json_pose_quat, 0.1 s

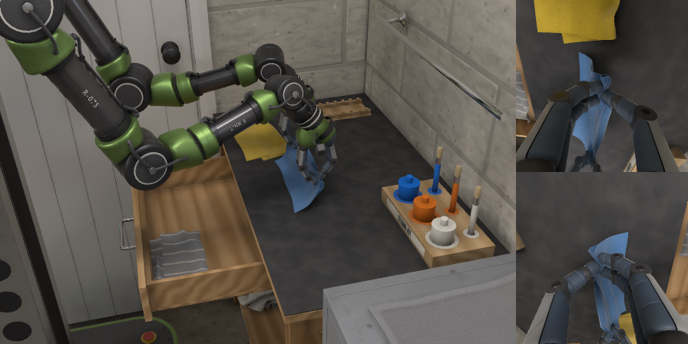R 618 -67 879, -2 0 -100, -100 7 2, 0, tips 0 -10 145, 12 2 146, -12 2 146. L 627 112 879, -2 0 -100, 100 5 -2, 0, tips 0 6 144, 12 -7 146, -12 -8 146. Base. Camera 252 -1226 1649, 17 83 -53, 97 -22 -5
{"right": {"position": [0.618, -0.067, 0.879], "rotation": [0.006, 0.683, -0.730, -0.005], "gripper": 0.000, "thumb": [0.000, -0.010, 0.145], "index": [0.012, 0.002, 0.146], "middle": [-0.012, 0.002, 0.146]}, "left": {"position": [0.627, 0.112, 0.879], "rotation": [0.007, -0.690, -0.724, 0.006], "gripper": 0.000, "thumb": [0.000, 0.006, 0.144], "index": [0.012, -0.007, 0.146], "middle": [-0.012, -0.008, 0.146]}, "base": [0.000, 0.000, 0.000]}

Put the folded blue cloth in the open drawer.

{"right": {"position": [0.608, -0.084, 0.896], "rotation": [0.003, 0.681, -0.732, -0.003], "thumb": [0.000, 0.018, 0.129], "index": [0.012, -0.018, 0.135], "middle": [-0.012, -0.020, 0.134]}, "left": {"position": [0.616, 0.096, 0.896], "rotation": [0.003, -0.690, -0.724, 0.001], "thumb": [0.000, -0.019, 0.128], "index": [0.012, 0.015, 0.135], "middle": [-0.012, 0.013, 0.136]}}
